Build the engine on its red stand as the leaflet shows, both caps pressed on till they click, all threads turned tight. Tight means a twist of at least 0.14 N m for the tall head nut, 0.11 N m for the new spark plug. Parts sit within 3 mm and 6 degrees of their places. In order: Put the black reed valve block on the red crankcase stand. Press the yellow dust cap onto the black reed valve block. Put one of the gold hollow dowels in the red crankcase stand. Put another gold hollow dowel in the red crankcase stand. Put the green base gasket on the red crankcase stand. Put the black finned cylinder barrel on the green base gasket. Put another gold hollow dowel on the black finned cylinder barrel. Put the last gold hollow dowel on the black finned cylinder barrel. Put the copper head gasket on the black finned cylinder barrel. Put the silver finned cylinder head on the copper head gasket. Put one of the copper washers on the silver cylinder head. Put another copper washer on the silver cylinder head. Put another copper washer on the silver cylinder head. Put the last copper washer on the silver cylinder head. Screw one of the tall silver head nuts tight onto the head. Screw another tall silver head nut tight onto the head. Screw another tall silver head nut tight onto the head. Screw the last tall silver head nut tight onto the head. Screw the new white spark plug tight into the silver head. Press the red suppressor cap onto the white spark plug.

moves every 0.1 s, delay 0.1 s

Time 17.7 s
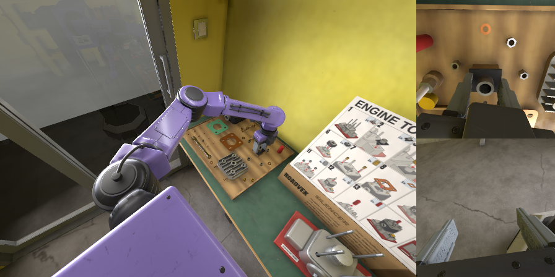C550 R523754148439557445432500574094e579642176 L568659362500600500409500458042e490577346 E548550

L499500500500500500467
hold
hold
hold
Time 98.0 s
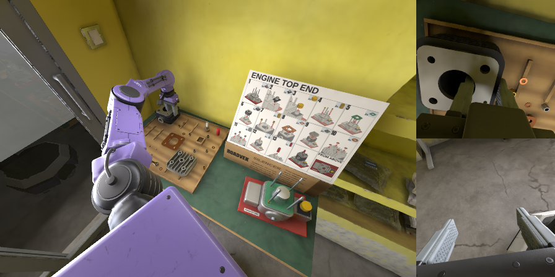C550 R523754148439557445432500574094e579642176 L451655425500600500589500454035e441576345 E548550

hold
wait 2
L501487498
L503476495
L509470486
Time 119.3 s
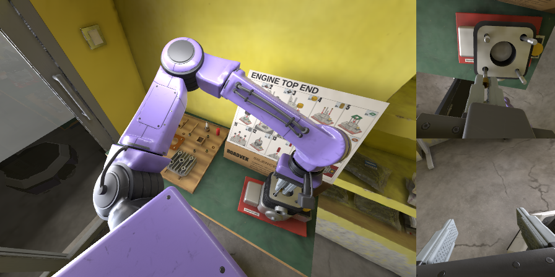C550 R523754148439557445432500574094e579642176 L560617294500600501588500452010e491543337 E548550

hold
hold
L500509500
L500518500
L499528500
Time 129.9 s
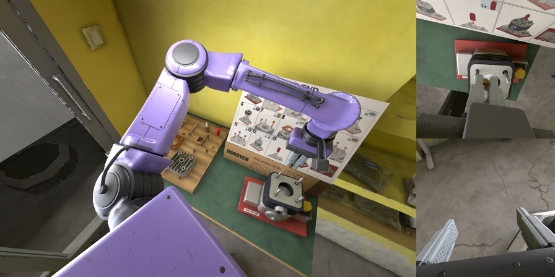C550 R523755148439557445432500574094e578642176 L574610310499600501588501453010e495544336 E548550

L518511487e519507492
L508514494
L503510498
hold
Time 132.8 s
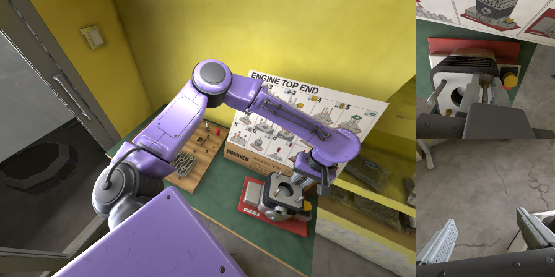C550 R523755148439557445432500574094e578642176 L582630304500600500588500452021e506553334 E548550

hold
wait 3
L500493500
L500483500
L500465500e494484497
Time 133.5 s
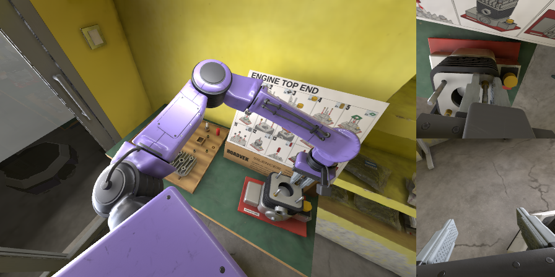C550 R523755148439557445432500574094e578642176 L582630304500600500588500452021e506553334 E548550

L498451500e491478496
L493445504e485476498
L484451509500500501519e478478502
L470470517e467486511
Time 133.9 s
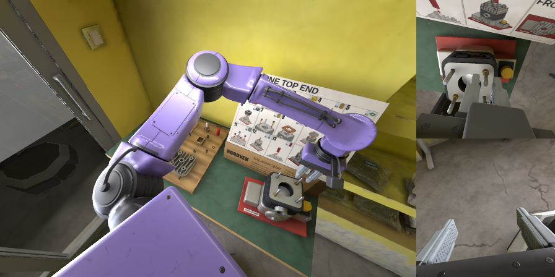C550 R523755148439557445432500574094e578642176 L581617305501600500588500452021e503547333 E548550

L457490526e456496520
L444509533e444505526
L436520539e436513528
L432526541501500500500e430519526
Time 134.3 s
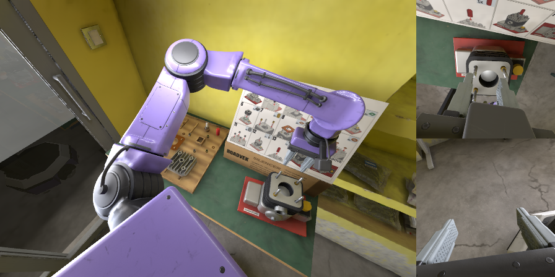C550 R523755149439557445432500574094e578642176 L570610312500600500588500452040e490544338 E548550

L430529541e427524521
L430530540e425528515
L430530540500499501500e424531508
L430529540e424536501
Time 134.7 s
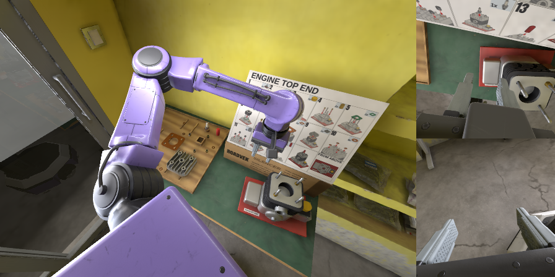C550 R523755148439557445432500574094e578642176 L548618325501600501588499452040e467551345 E548550

L430529541e424541494
L430529541
L430529541
L429530540
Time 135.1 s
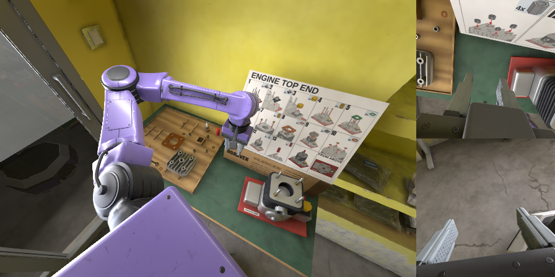C550 R523755148439557445432500574094e578642176 L526627338501600501588499453040e442563345 E548550

L430530540501500501500
L430530540
L430529541
L429529541
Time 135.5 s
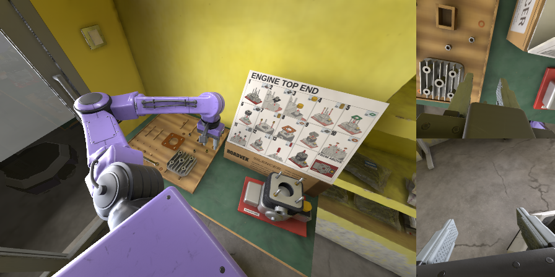C550 R523755148439557445432500574094e578642176 L504636351501600501588499453040e421578334 E548550

L429529541
L430529540
L434528538
L443524532501499501500
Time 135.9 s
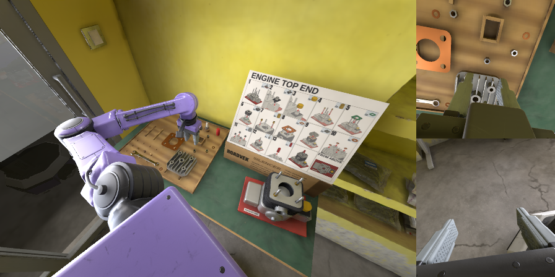C550 R523755148439557445432500574094e578642176 L482645364501600501588499453040e410589321 E548550

L454521526
L470522517
L482525509
L492520504e500507497
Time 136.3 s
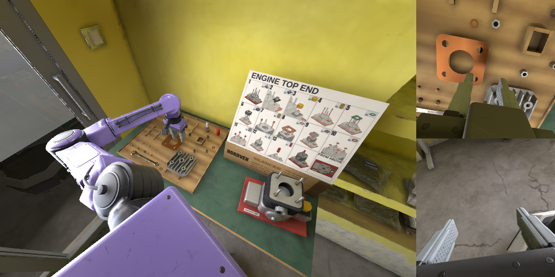C550 R523755148439557445432500574094e578642176 L467652373501600501588500453040e406593314 E548550

L497512502e500503499
Le501503500
L500501500
hold
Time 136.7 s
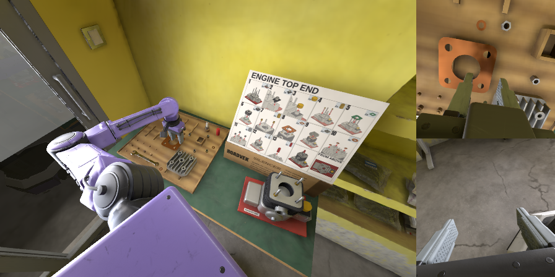C550 R523755148439557445432500574094e579642176 L465657374500600502588500453040e406594314 E548550

hold
L500511502499500501500
L500520504498500501500
L501525504
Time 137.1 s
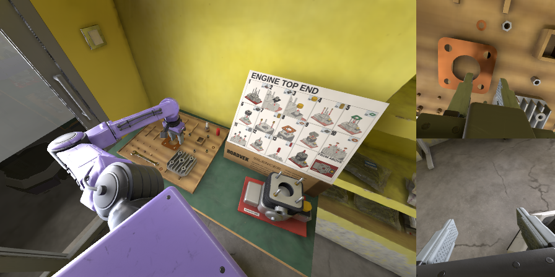C550 R523755148439557445432500574094e578642176 L465659375500600501589501453040e406594314 E548550

L501523503
L500515501
hold
hold
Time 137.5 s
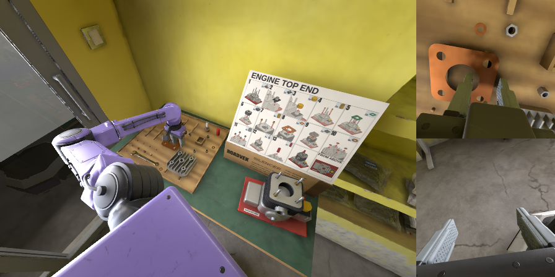C550 R523755148439557445432500574094e578642176 L465666375499600500588501453040e408593317 E548550

hold
hold
L500500500500500500495
hold
L500500500500500500495
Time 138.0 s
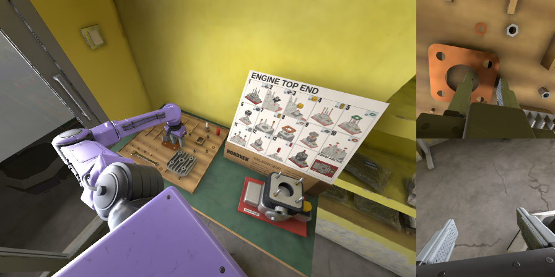C550 R523755148439557445432500574094e578642176 L465666376499600500588501453038e408593317 E548550

L500500500500500500495
L500500500500500500495
L500500500500500500495
L500500500500500500495
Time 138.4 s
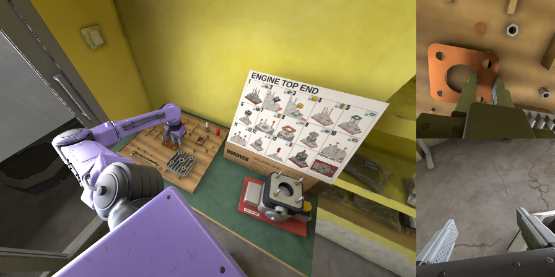C550 R523755148439557445432500574094e578642176 L465666376499600500588501453028e408593317 E548550

hold
hold
L500500500500500500495
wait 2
L500485499
L502471499
L507462495500499500500e497500496
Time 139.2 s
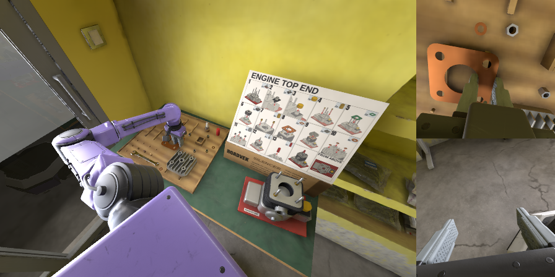C550 R523755148439557445432500574094e578642176 L465665375500600500588500453026e408593316 E548550

L515463488
L528468479
L540472470500499500500
L552473462500499500500
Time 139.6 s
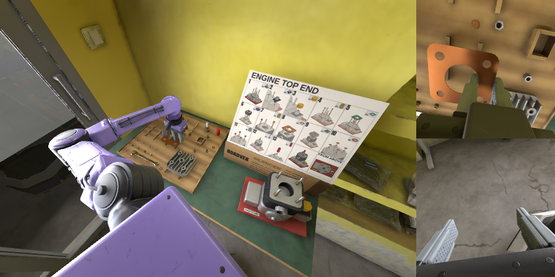C550 R523755148439557445432500574094e579642176 L469654373500600500589500454026e407593316 E548550

L559473456499498500500
L562471453499498500500
L564471451499498500500
L564471451499498500500
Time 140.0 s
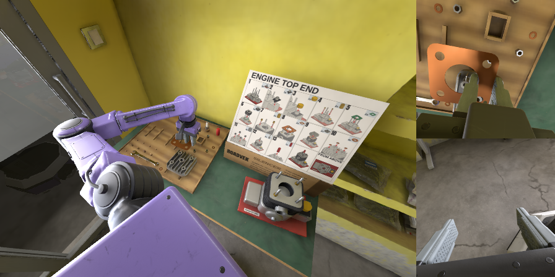C550 R523755148439557445432500574094e579642176 L486645360499600501590501456026e411587323 E548550

L564471451
L564471451499498500500
L564471451
L564471451500498499500
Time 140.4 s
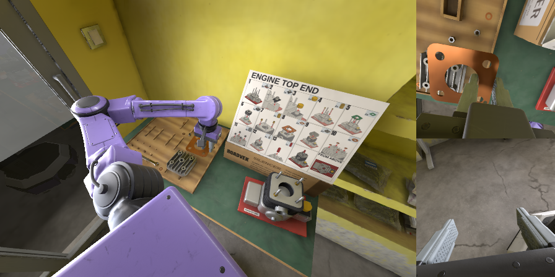C550 R523754148439557445432500574094e579642176 L506636345499600500591501458026e424576336 E548550

L564471451500498499500
L564471451500498499500
L565470451499498499500
L565470451499498499500e579458500
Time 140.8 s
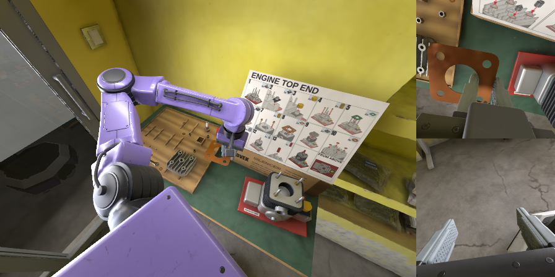C550 R523754148439557445432500574094e579642176 L526627329499600500592501460026e445561345 E548550

L565471451499498499500e578463492
L564471452500498499500e575468486
L561473454500498499500e569472480
L552476460e558478479
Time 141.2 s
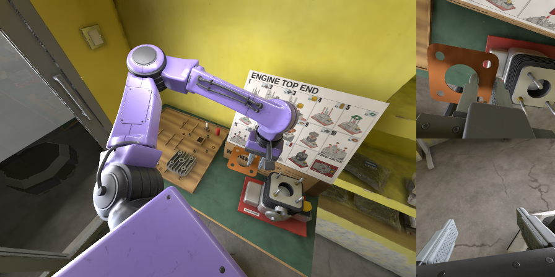C550 R523755148439557445432500574094e578642176 L547617314499600500592501462026e470548344 E548550

L541482468499499499500e545485481
L527496479499499499500e530495489
L516510489e519503495
L507514496
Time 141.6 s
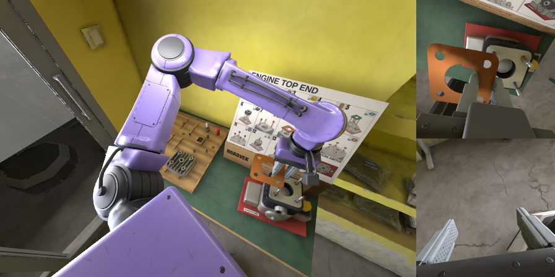C550 R523755149439557445432500574094e578642176 L561612303499600500593501463026e487542338 E548550

hold
hold
hold
hold
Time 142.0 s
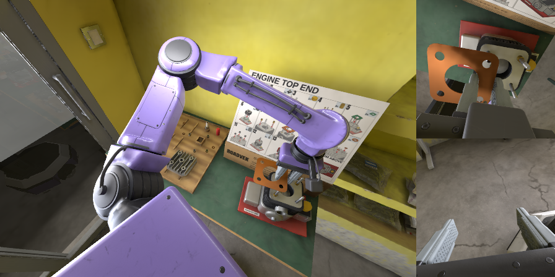C550 R523754148439557445432500574094e579642176 L563615302499600500593500464025e489543338 E548550

hold
L506500498
L513500495
L525500489
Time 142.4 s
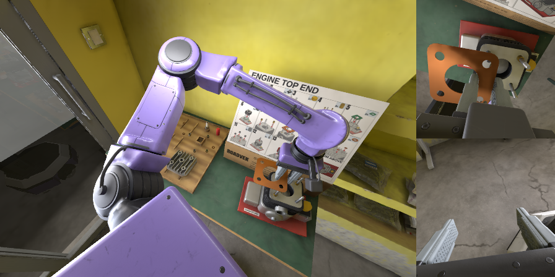C550 R523754148439557445432500574094e579642176 L563615302499600500593500464025e489543338 E548550

L536500486e534502485
L539501484501500499500e537505483
L536504486
L525510490
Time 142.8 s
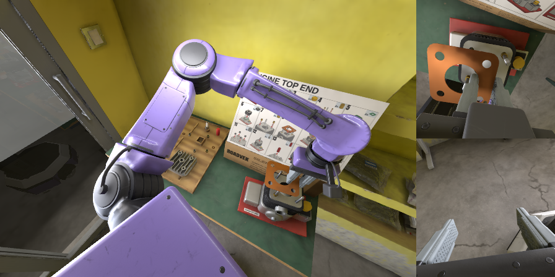C550 R523755148439557445432500574094e578642176 L573615298499600500593501464026e499544333 E548550

L514517494
L506524498
L502528499
L501525500e505513503
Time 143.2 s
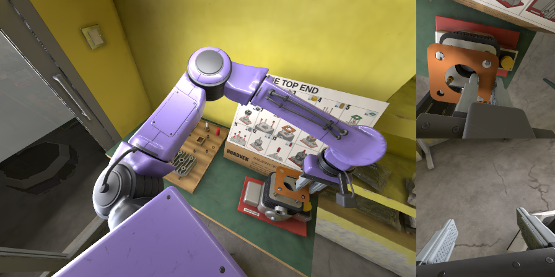C550 R523755148439557445432500574094e579642176 L579620295500600500593500464026e505546331 E548550

L500518500
L500510500
hold
hold
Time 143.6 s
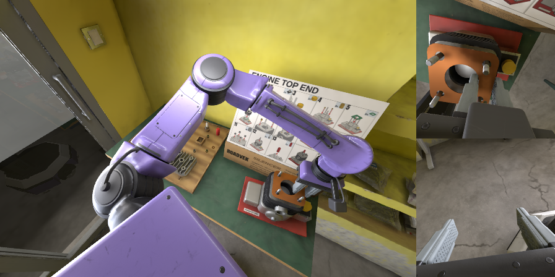C550 R523754148439557445432500574094e579642176 L579626295500600500593500464025e507550331 E548550

hold
L499504500
L499508500
L499511500
L500511500
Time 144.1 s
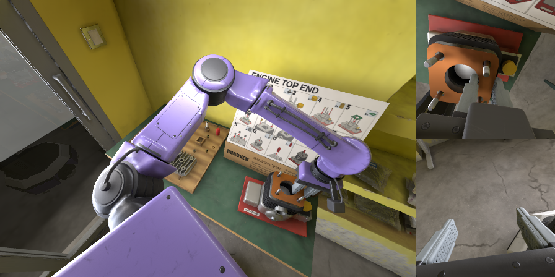C550 R523754148439557445432500574094e579642176 L579628295500600500593500464025e507550331 E548550

hold
L500504500
hold
hold
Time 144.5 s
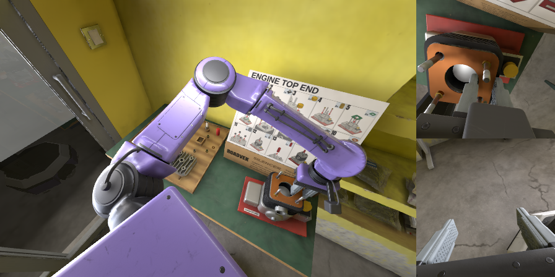C550 R523754148439557445432500574094e579642176 L579630295500600500593500464025e508551332 E548550

L500502500500500501510
L500502500500500500509
hold
hold
L499499500500500500500
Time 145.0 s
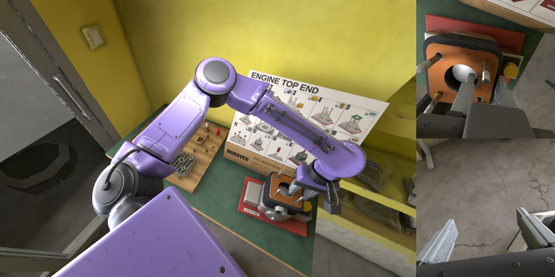C550 R523754148439557445432500574094e579642176 L579631295500600500593500464034e508551331 E548550

hold
hold
hold
L500492500
L500481500e496494500
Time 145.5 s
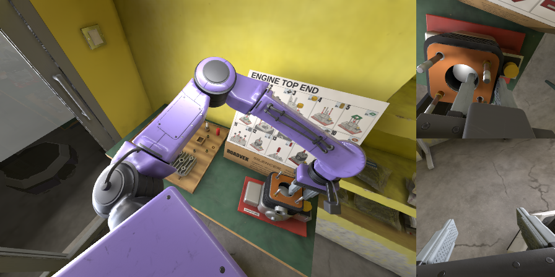C550 R523754148439557445432500574094e579642176 L579631295500600500593500464034e508551331 E548550

L500461500e492485499
L497446502e487478498
L489443505e479474501
L477452511499501500537e470477506
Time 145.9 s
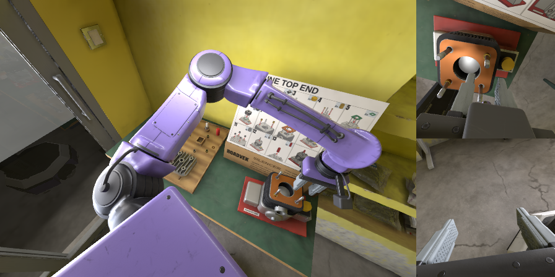C550 R523755148439557445432500574094e578642176 L579619296500600500593500464034e505547331 E548550

L459474519499502501500e458488517
L443494527498502501500e444499526
L430511533498502502500e432509531
L423519536498502502500e424517530
